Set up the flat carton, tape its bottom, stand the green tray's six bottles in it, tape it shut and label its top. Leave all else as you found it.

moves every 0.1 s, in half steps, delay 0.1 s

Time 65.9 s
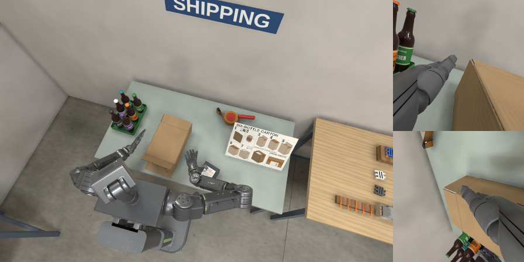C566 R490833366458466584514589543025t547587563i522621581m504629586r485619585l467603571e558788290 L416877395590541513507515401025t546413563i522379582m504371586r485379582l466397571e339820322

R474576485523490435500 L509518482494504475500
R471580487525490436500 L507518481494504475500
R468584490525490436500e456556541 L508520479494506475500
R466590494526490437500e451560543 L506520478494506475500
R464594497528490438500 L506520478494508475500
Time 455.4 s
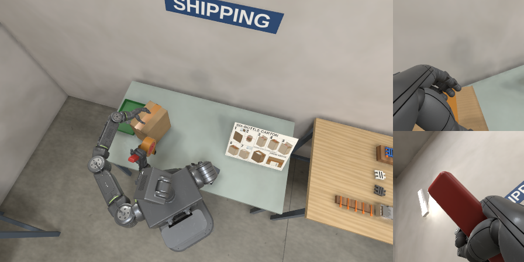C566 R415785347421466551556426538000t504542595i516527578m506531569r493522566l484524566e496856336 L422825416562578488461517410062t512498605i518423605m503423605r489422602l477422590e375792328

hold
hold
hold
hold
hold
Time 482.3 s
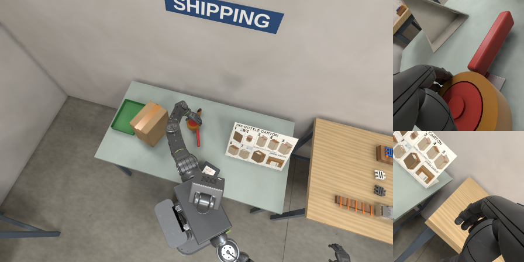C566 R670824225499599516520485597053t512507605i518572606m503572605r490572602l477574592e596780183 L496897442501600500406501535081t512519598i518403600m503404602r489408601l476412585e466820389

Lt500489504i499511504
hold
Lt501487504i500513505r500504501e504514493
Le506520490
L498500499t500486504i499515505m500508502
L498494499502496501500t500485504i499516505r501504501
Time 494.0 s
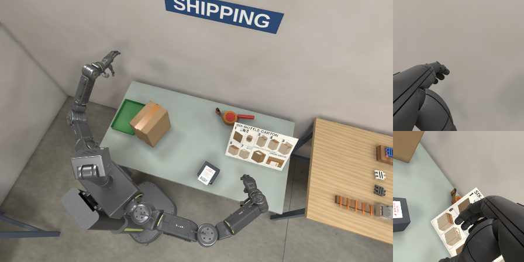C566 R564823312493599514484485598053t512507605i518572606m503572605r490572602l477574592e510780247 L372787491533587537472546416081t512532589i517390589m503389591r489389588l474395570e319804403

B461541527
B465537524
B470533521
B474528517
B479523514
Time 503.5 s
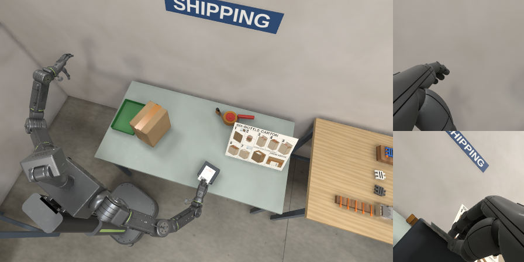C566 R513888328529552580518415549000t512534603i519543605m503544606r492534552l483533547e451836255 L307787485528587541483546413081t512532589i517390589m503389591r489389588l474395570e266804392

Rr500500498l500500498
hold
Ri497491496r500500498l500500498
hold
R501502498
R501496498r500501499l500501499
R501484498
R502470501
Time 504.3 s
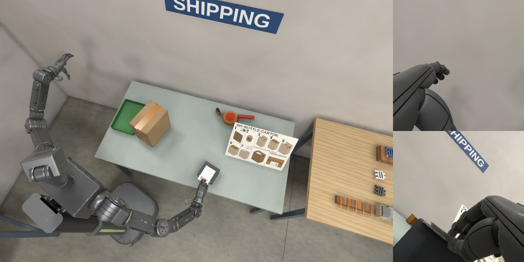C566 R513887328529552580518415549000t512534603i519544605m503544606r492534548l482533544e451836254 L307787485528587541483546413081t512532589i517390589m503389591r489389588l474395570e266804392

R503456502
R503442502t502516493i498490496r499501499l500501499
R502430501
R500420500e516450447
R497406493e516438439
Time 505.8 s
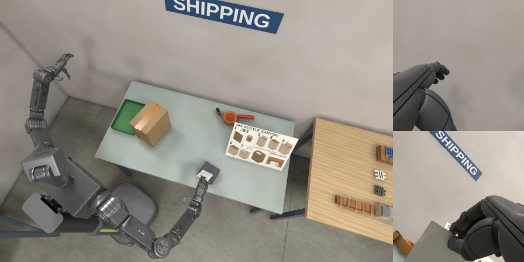C566 R512855326529553580518415550000t513534603i521542605m505542605r491536547l482535543e455814231 L308787485528587541483546413081t512532589i517390589m503389591r489389588l474395570e266804392

hold
hold
B498497500
B496495501
B495495501
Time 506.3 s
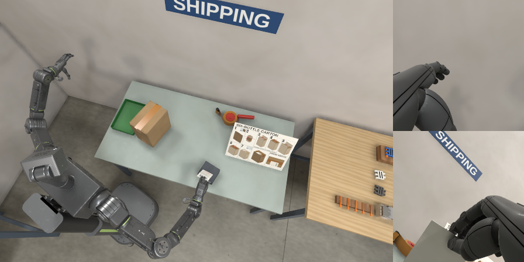C566 R512855326529553580518415550000t513534603i521542605m505542605r491536547l482535543e456814231 L308787485528587541483546413081t512532589i517390589m503389591r489389588l474395570e267804392

hold
hold
hold
hold
hold
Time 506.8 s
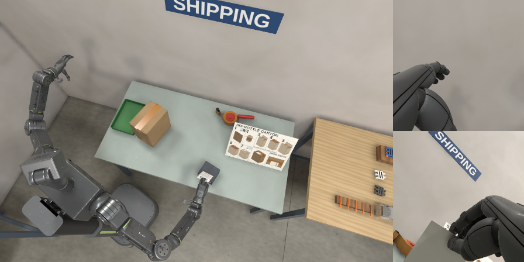C566 R513855324529553580518415550000t513534603i521542605m505542605r491536547l482535543e456814230 L308787483528587541483546413081t512532589i517390589m503389591r489389588l474395570e267804390

hold
hold
hold
hold
Li500500501
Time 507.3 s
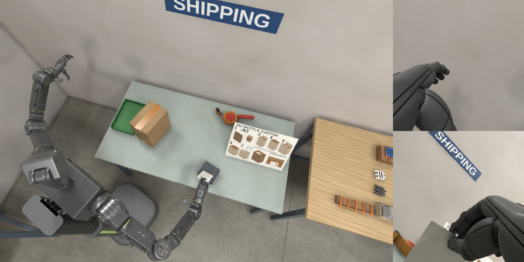C566 R513855324529553580518415550000t513534603i521542605m505542605r491536547l482535543e456814230 L308787483528587541483546413081t512532589i517390589m503389591r489389588l474395570e267804390

Lt501498503i500503504m500502502r500501500
Lt501492508i500510509m500507506r500504503l500501501
Lt502486511i500514511m500514511r500507506l501505506
Lt502483510i501513509m500516511r500515511l501508509
Ri496489494m499491494 Lt501486507i500513507m500511507r500517511l501513512
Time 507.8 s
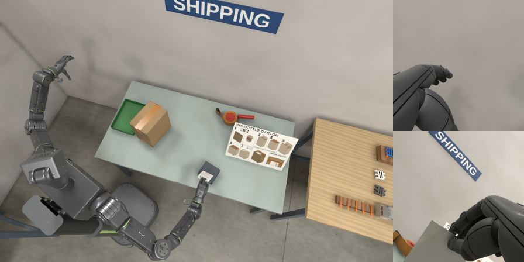C566 R513855324529553580518415550000t513534603i521542605m505542605r491536547l482535543e456814230 L308787483528587541483546413081t513524596i517398597m503396597r489392591l475398573e267804390

Lt499492503m500509504
Rm499492495 Li500505502r500507504
Ri497490495m498494496 Ll501503502
R497496501 L500500500503498499500t499500500
R492488514501496505500 L508506507508492498500l500501501
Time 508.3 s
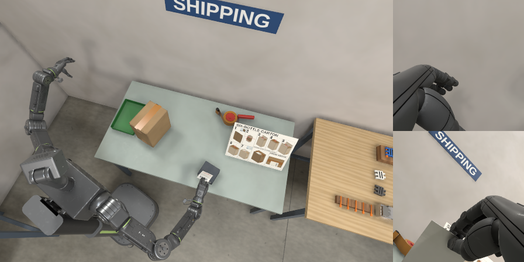C566 R513855324529553580518415550000t513534603i520542604m507542605r491536547l482535543e456814230 L308787483528587541483546413081t513511603i518411604m503410605r489409602l476411585e267804390

R484478530503492511500m497492496 L517516518518486497500
R472462551503486518500 L535530531530478497500
R463450569502482524500m498491495 L550544537540474496500
R454438580499480525500m499489493 L566556537547474496500
R451434582496482526500 L581564532551478496500
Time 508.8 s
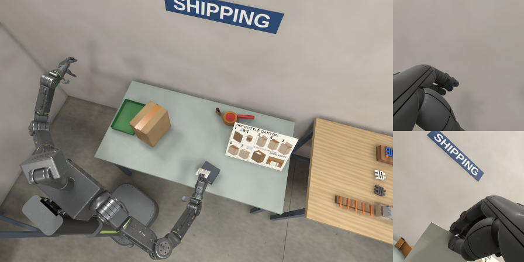C566 R509850331521554582522416550000t512534603i520542604m504543605r491536547l482535543e458812231 L312791487524581553492557418081t512511603i518412605m503410605r489410602l476412586e270810390

R448432583493484524500t502516493m498491494 L599576522558488497500
R443430583492484521500m497492496 L616586509559498498500
R442430582489486519500m498491495 L631592492559514498500
R440428581488488516500t503516493m501489493 L637594478558526500500
R438428579486492512500 L636586465553540501500
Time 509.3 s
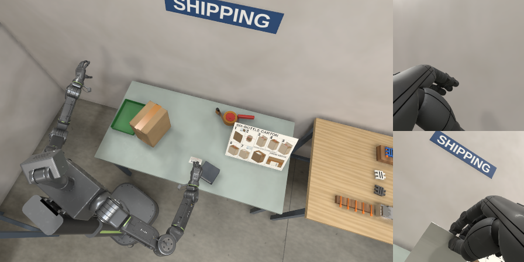C566 R499838347503559581528422556000t512534603i520542604m503543605r491536547l482535543e463807235 L330804493521557580498582442081t512511603i518412605m503410605r489410602l476412586e289833386

R436428578485494510500 L629578456546548505500
R432430578484494507500m499491495 L618564452538556507500
R431430580485496502500 L607554450533560508500
R428432581486498501500 L598544449527564514500
R427432579485500498500m500490494 L590536451520564517500
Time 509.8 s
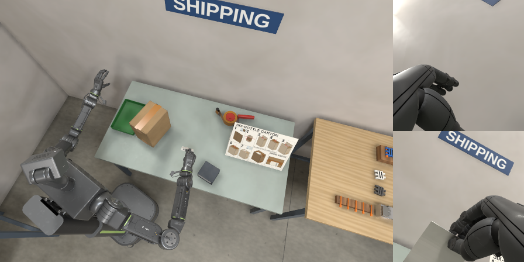C566 R487826362495567574531430565000t512534603i520542604m504542605r491536547l482535543e468805242 L355817487544533583483594472081t512511603i518412605m503410605r489410602l476412586e298842380

R424436580484502495500 L583528452514566523500
R422438579485504493500 L574522454510564527500
R422440579487506490500m498492496 L567516454504564533500
R421444581488508488500 L561512457501560538500
R419448580490510485500 L555506459496558542500
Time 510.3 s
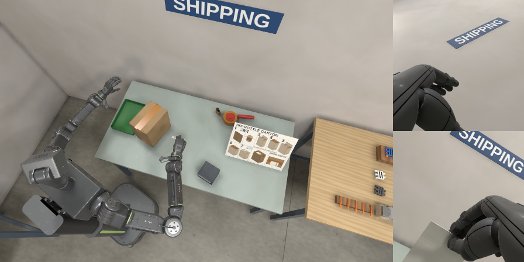C566 R473814378498574567530436571000t513534603i520542604m506542605r491536547l482535543e471811258 L373823477571533563463593494081t512511603i518412605m503410605r489410602l476412586e291830389

R417450581491510483500m500489494 L550504463493554547500
R417454581494512482500 L547500465491548550500
R416460582496514484500e474518641 L543498467488544556500
R413466583500514484500 L539494470486538559500
R413472583503516483500m499491494 L536490471484534561500
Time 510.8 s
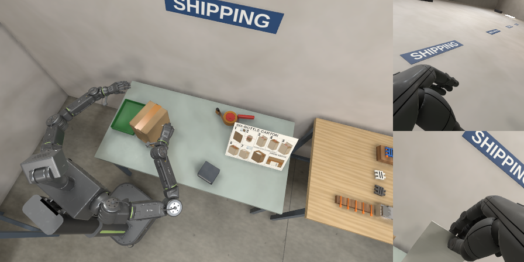C566 R460806392509577563529437573000t513534603i520542604m505542605r491536547l482535543e468817283 L384825470576553537440580507081t512511603i518412605m503410605r489410602l476412586e291812401

R411480582507516481500 L533488473485528563500
R410486584509516482500 L532486475484522565500
R410494584513514482500e430516609 L531484476485516568500
R410502584515514483500e424516599 L530482478484510570500
R413512583518512485500e422518586 L528480480486506571500
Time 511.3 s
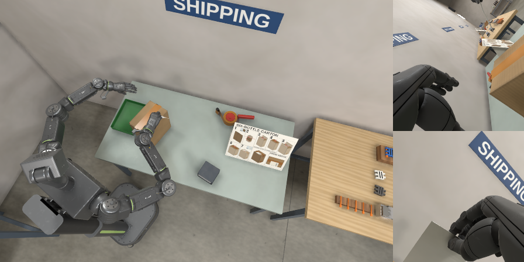C566 R442802410525573563529432567000t512534603i520542604m504542605r491536547l482535543e458821307 L391825463551585515414549516081t512511603i518412605m503410605r489410602l476412586e300794408

R416520582523510486500e417522576 L528478480486500571500
R417530581524506487500e414524565 L526476480488496570500
R421536576525504489500e416524554 L525476482489492568500
R433536565523502493500e428520543 L519478484491492558500
R447532550519500495500 L514480488494492545500
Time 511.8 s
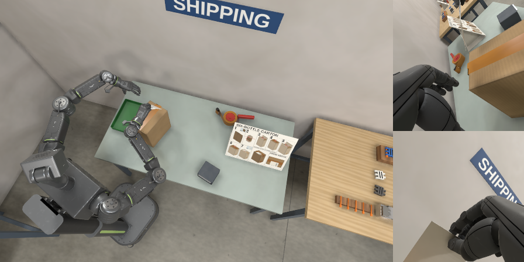C566 R427805427536562570526421556000t512534603i520542604m504542605r491536547l482535543e442824322 L395822460509600504401508514081t512511603i518412605m503410605r489410602l476412586e317780411

R468522530 L509486489497494528500
R483512513
hold
hold
Ri496489494m500490494
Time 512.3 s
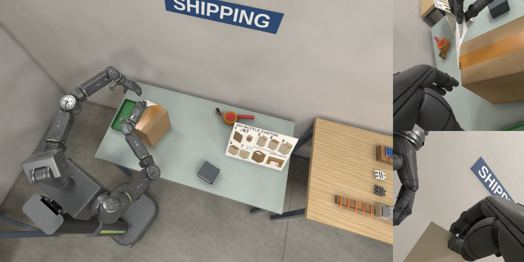C566 R420809434537555575525416549000t512534603i520542604m504542605r491536547l482535543e435826326 L396820459488599501401488510081t512511603i518412605m503410605r489410602l476412586e328775409

hold
hold
Rt502517492i494489494m498493496
R502498497 L501498494
R503498495 L501500494
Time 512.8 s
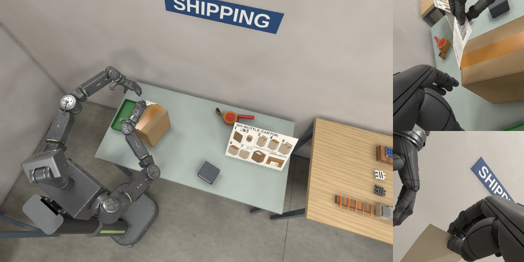C566 R420810434537555575524416549000t513534603i521540604m507542605r491536547l482535543e435826326 L397820459488599501401488510081t512511603i518412605m503410605r489410602l476412586e328775409

Ri497491495m498491495
hold
hold
Rt504516493i499491496m500489494
hold
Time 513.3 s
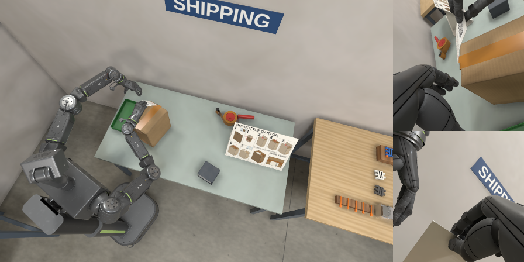C566 R420810434537555575525416549000t512534603i518542604m503542605r491536547l482535543e435826325 L397820459488599501401488510081t512511603i518412605m503410605r489410602l476412586e328775409

hold
Ri497489495m498494497
hold
hold
Rt502516493i499490495m498493496
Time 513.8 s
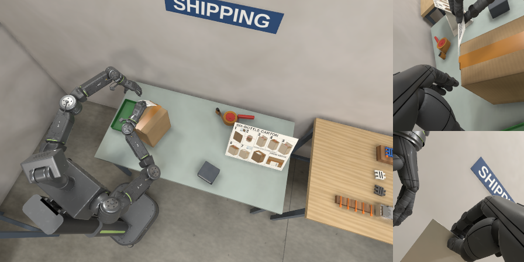C566 R420810433537555575525416549000t513534603i518542604m506542605r491536547l482535543e435826325 L397820459488599501401488510081t512511603i518412605m503410605r489410602l476412586e328775409

hold
hold
Rm499492495
hold
hold
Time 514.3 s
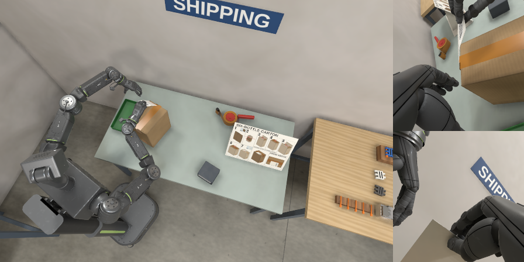C566 R420810433537555575525416549000t513534603i519542604m505542605r491536547l482535543e435826325 L397820459488599501401488510081t512511603i518412605m503410605r489410602l476412586e328775409

hold
hold
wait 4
Rt501516493m500491495
hold
hold
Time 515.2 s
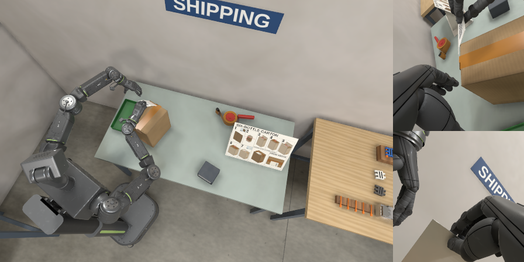C566 R420810434537555575524416549000t513534603i519542604m505541605r491536547l482535543e435826325 L397820459488599501401488510081t512511603i518412605m503410605r489410602l476412586e328775409

hold
hold
hold
hold
hold
hold
hold
hold
hold
Rt500516493
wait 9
R500512496
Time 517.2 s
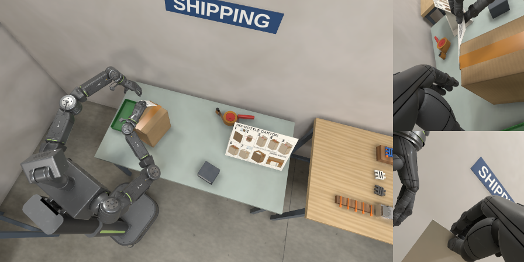C566 R420810434537555575525416549000t513534603i519542604m505541605r491536547l482535543e435826325 L397820459488599501401488510081t512511603i518412605m503410605r489410602l476412586e328775409

R498526492
R494548487
R489560479
R478562466
R470560454e492538467
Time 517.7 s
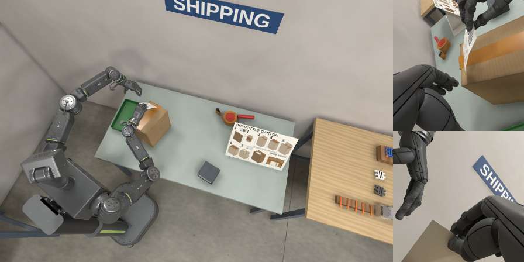C566 R419817432537555575524416549000t513534603i519542604m505542605r491536547l482535543e434829323 L397820459488599501401488510081t512511603i518412605m503410605r489410602l476412586e328775409

R464560448e491538464
R464562448e491536464
R468566453e488536465
R473568460e487532467
R479562469e488526474
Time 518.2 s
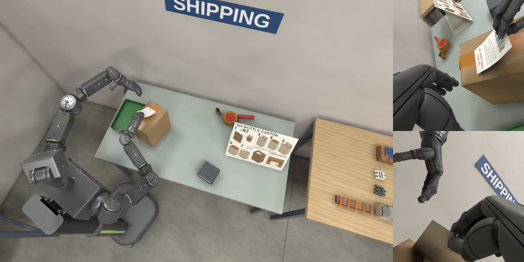C566 R413827424537555575524416549000t513534603i519542604m505542605r491536547l482535543e432837316 L397820459488599501401488510081t512511603i518412605m503410605r489410602l476412586e328775409

R486552477
R491540483
R494530487t499516493
hold
hold
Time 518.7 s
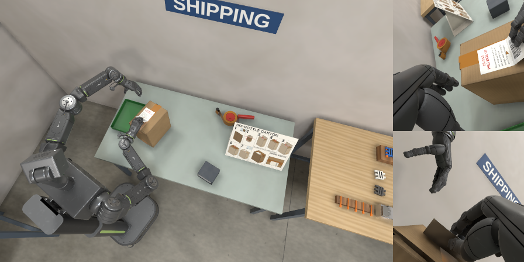C566 R410837420537555575524416549000t513534603i519542604m505542605r491536547l482535543e431841312 L397820459488599501401488510081t512511603i518412605m503410605r489410602l476412586e328775409

hold
L500498496
hold
hold
hold
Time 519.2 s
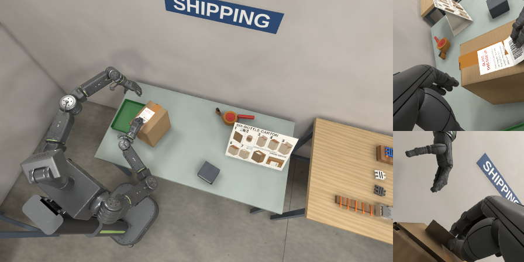C566 R410838419537555575524416549000t512534603i519542604m505541605r491536547l482535543e430841311 L397820458488599501401488510081t512511603i518412605m503410605r489410602l476412586e328775409

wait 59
Rt501517492i498491496
hold
hold
hold
hold
hold
hold
hold
hold
hold
hold
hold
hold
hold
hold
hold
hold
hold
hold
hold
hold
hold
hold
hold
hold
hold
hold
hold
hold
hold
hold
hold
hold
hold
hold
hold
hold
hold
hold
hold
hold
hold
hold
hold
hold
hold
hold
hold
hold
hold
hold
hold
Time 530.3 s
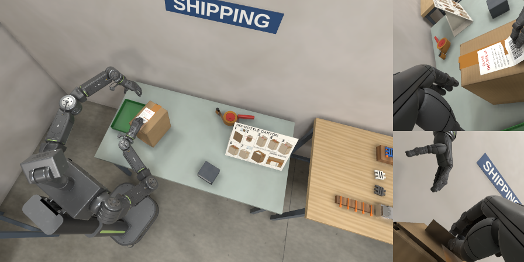C566 R410838419537555575525416549000t512534603i519542604m505541605r491536547l482535543e430841311 L397820458488599501401488510081t512511603i518412605m503410605r489410602l476412586e328775409

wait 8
L506506483
L514514469
L525526447500498500500
L531534432e478516505
L539542420500496500500e479516504
L542544415500496500500
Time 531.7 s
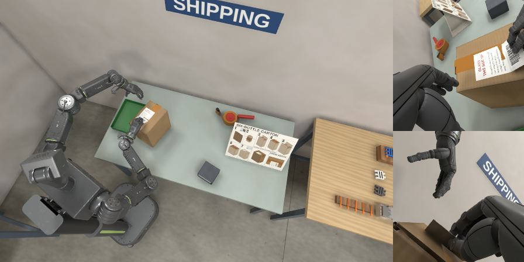C566 R410838419537555575525416549000t512534603i519542604m505541605r491536547l482535543e430841311 L400823453488599501401488509081t512511603i518412605m503410605r489410602l476412586e325776410

L542546415
L540546419500498500500
L528542438
L518540459
L509538477
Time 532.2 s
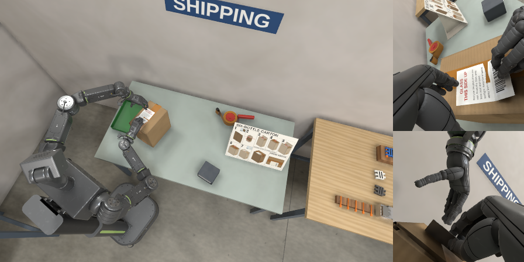C566 R410838419537555575525416549000t512534603i519542604m505541605r491536547l482535543e430841311 L407831439488599501401488507081t512511603i518412605m503410605r489410602l476412586e323778410

L506536487
L503530490
L501524494
hold
L500508496
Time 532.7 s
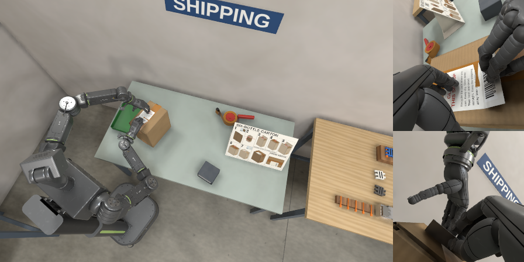C566 R410838419537555575525416549000t512534603i519542604m505541605r491536547l482535543e430841311 L409838435488599501401488507081t512511603i518412605m503410605r489410602l476412586e324780410

hold
Lm501499501
hold
L499506497
Lm501498501
hold
hold
Lm501497501
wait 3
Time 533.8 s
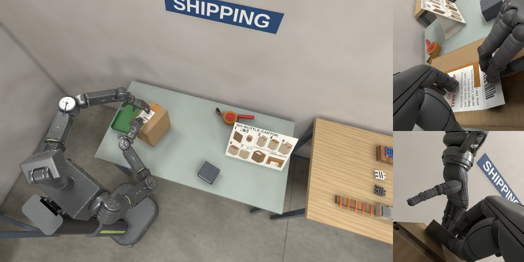C566 R410838419537555575524416549000t512534603i519542604m505541605r491536547l482535543e430841311 L409839435490599501401490507081t512511603i518412605m503411606r489410602l476412586e323781410

Lm501496500
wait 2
R500496500t500510496i499494497m500495497
R500492500t500502500i500499500m500499500 Lm501495499
R500488500t500499500i500501500m500501500
R499488497t500499500i500502500m500502500
R499490497t500499500i500503500m500503500
Rt501499499i500503500m500503500
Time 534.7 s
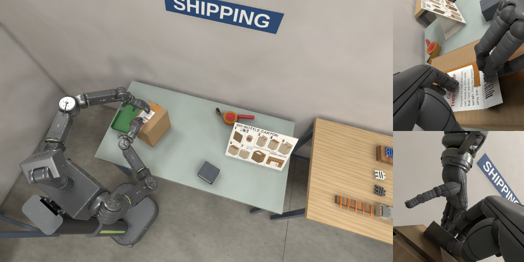C566 R410837420537555575524416549000t512531604i519543604m505542605r491536547l482535543e430841312 L409839435490599501401490507081t512511603i518412605m504411605r489410602l476412586e323781410

R500494496t501493499i500509500m500511500r500499502l500499502 Lm500495500
Rt501490500i500510501m500512500r500498503
Rt501490500i500509501r500498506l501498505
Rt501493500l500500503
R497498489t501495500r500500503l500500502 Lm500494500
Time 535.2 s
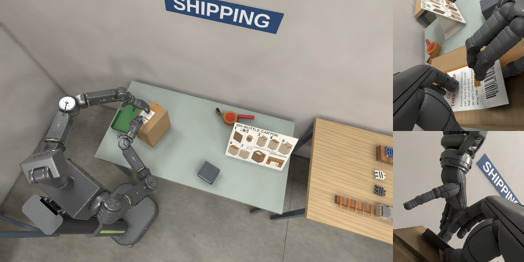C566 R410837420537555575524416549023t512520604i519555605m505556605r491534552l482533546e430841312 L409839435490599501401490507081t512511603i518412605m504411605r489410602l476412586e323781410

R494498482r500500502l500500501
R488498469r500500502l500500501
R483496459500500500500l500500501 Lm499494500
R477496449l501500501
R475492441t499494501l501500501e507516476
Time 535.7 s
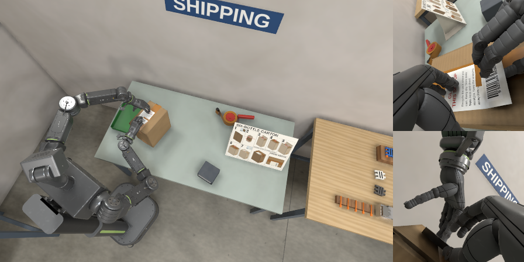C566 R409837417537555575524416549023t514521604i519556605m505556605r491534555l481534548e431842310 L409839436490599501401490507081t512511603i518412605m505410605r489410602l476412586e323781410

R493490442
R513486443t499501500l500500501
R542476434t499503500e529516440
R561468425t500505500e538512425
R565468427t500505500e542506427 Lm500498499
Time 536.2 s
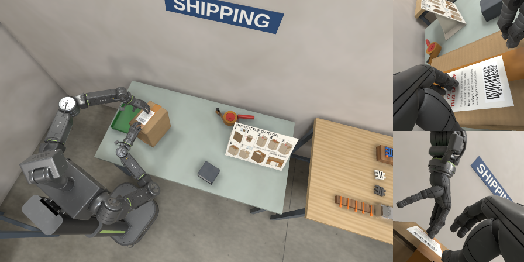C566 R408834407537555575524416549026t513517605i519556605m505556605r491534555l482533549e434844304 L409839435490599501401490507081t512511603i518412605m503408605r489410602l476412586e323781410

R556472438
R538480460
Lm501499500
hold
Lm501499501
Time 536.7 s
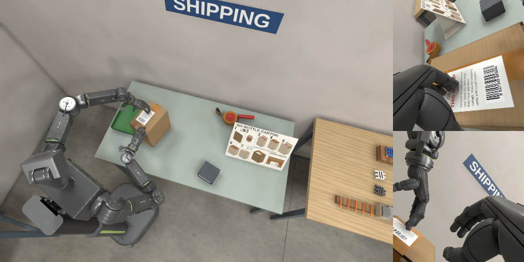C566 R418830396537555575524416549022t513522605i519556605m505556605r491534555l482533549e440845293 L409839435490599501401489507081t512511603i518412605m503409604r489410602l476412586e323781410

hold
hold
Lm501500501
hold
R500500500
Lm501500501
hold
Lm501501501
hold
hold
hold
Lm501501501
hold
Lm501502501
hold
hold
hold
hold
Lm501502501
hold
hold
Lm501503501
hold
hold
hold
hold
hold
hold
hold
Lm501503501
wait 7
Lm501504501
hold
hold
hold
hold
hold
Lm501504502
hold
hold
hold
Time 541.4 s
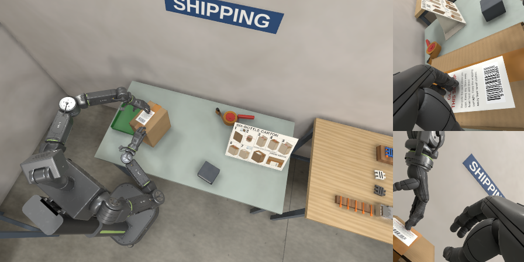C566 R418830396537555575524416549022t513522605i519556605m505556605r491534555l482533549e440845293 L409839435490599501401490507081t512511603i518412605m504410605r489410602l476412586e323781410

hold
hold
hold
Lm502504501
hold
hold
hold
hold
Lm501504501
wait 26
R499478497t500495500i500506500m500505500 L500506496
R499456497t500489500i500511500m500511500 L503504495
R499436497t500485500i500516500m500516500e498494522 L509502493
R501434498t500483500i500517500m500517500e488500523 L510502487
R501448498t500482500i500518500m500517500e485504517 L501504475
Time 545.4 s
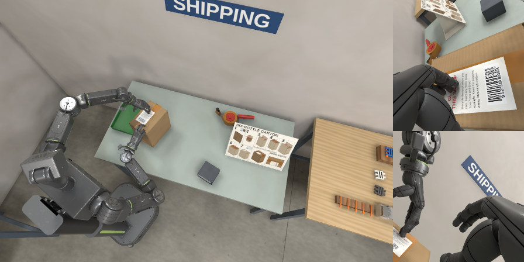C566 R418825396537555575524416549041t513513605i520566606m505566605r491534555l482533549e441844294 L410839435490599501401489507081t512511603i518412605m503412605r489410602l476412586e324781410

Rt500482498i500516499m500517500e489504510 L487504464
Rm500512500 L475504457m501499500
R499494497i500505499 L468504453m502499500
L466504452498500503500m502499500
Rt500499500 L464504451
